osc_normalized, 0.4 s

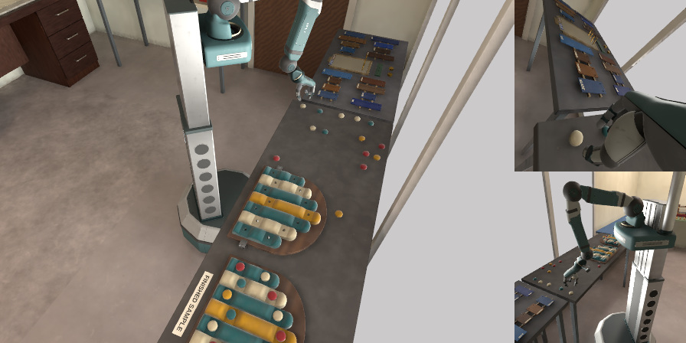R 442 22 65, 0 -1 -100, 100 2 0, 22, tips 15 21 124, 15 72 125, 6 43 75. Base. Camera -189 -1177 997, 21 64 -74, 96 -29 2

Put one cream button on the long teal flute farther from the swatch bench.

[0.024, 0.044, -0.130, 0.005, -0.010, 0.031, 0.55, 0.000, 0.000, 0.000, 0.000, 0.000, 0.000, 0.000, 0.000, 0.000, 0.000, 0.000, 0.000]
